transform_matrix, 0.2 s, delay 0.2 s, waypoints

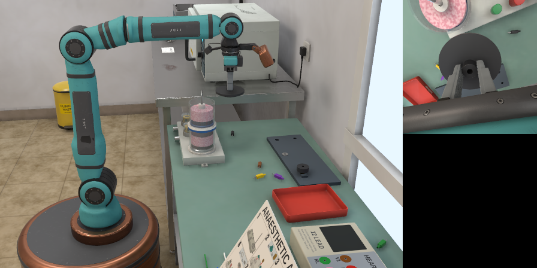R 594 74 288, 0 0 -100, -9 100 0, 25. Base. Camera 685 -1605 849, -11 90 -41, 99 11 -1
matrix: -0.996 -0.089 0.000 0.594 -0.089 0.996 -0.001 0.074 0.000 -0.001 -1.000 0.288; gripper: 0.025
base: 0.000 0.000 0.000

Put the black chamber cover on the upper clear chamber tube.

matrix: -0.995 -0.097 0.000 0.517 -0.097 0.995 -0.001 0.045 0.000 -0.001 -1.000 0.345; gripper: 0.020
